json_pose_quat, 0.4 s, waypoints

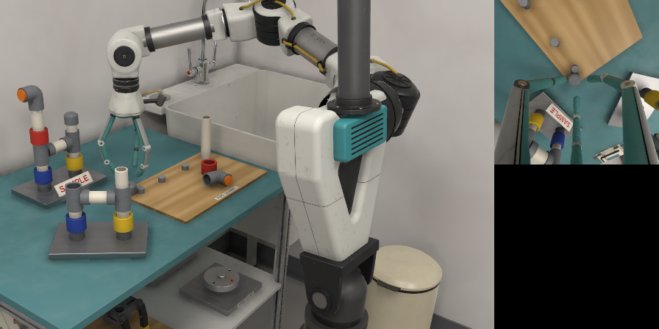R 626 -20 79, -1 0 -100, -48 88 0, 50, tips 0 -31 199, 27 16 199, -27 16 200. Base. Camera -472 880 759, 57 -70 -43, -76 -65 5
{"arm": {"position": [0.626, -0.020, 0.079], "rotation": [0.005, 0.250, -0.968, -0.001], "gripper": 0.050, "thumb": [0.000, -0.031, 0.199], "index": [0.027, 0.016, 0.199], "middle": [-0.027, 0.016, 0.200]}, "base": [0.000, 0.000, 0.000]}

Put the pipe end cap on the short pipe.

{"arm": {"position": [0.632, -0.022, 0.052], "rotation": [0.000, 0.254, -0.967, 0.002], "gripper": 0.049, "thumb": [0.000, -0.030, 0.199], "index": [0.026, 0.015, 0.199], "middle": [-0.026, 0.015, 0.200]}}
